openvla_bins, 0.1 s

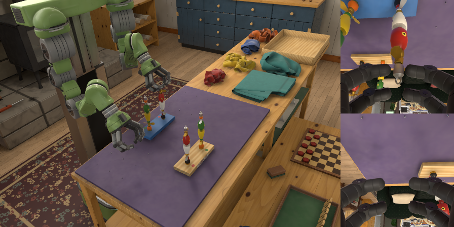R -134 125 1115, 56 82 12, 58 -49 64, 30, tips 18 -23 131, 18 23 131, -18 23 131, -18 -23 131. L -31 -116 1349, 54 84 8, 64 -47 60, 17, tips 18 17 130, 18 -16 131, -18 -15 130, -18 16 130. Base. Camera 1679, -7 -82 -57

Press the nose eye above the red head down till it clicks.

128 128 128 128 128 128 61 128 128 128 128 128 128 128 128 128 128 128 128 128 124 125 128 128 128 35 128 128 128 128 128 128 128 128 128 128 128 128 128 128 128
